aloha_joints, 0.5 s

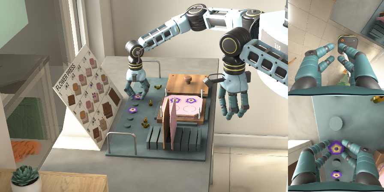R joints 83 64 -104 70 -86 70 30, 502 -475 28, 0 0 -100, -91 42 0, 26, tips 18 -20 130, 19 22 131, -19 23 131, -19 -20 131. L joints 115 66 -87 115 -70 108 -37, 392 260 316, 0 0 -100, 0 -100 0, 8, tips 19 12 131, 19 -12 131, -19 -12 131, -19 12 131. Torso joints 688. Base. Camera 931 1372 1028, -21 -86 -47, -96 27 -5
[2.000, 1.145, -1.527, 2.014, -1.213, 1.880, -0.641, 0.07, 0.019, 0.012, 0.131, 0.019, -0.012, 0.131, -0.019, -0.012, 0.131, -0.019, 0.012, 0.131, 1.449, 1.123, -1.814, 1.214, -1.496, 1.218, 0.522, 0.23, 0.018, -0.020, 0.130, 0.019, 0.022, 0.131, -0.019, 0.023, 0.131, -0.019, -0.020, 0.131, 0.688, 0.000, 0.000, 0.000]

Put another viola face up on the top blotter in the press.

[2.001, 1.146, -1.527, 2.014, -1.213, 1.880, -0.641, 0.07, 0.019, 0.012, 0.131, 0.019, -0.012, 0.131, -0.019, -0.012, 0.131, -0.019, 0.012, 0.131, 1.606, 1.294, -1.755, 1.595, -1.566, 1.417, 0.738, 0.10, 0.018, -0.019, 0.130, 0.019, 0.018, 0.130, -0.019, 0.020, 0.130, -0.019, -0.016, 0.130, 0.688, 0.000, 0.000, 0.000]
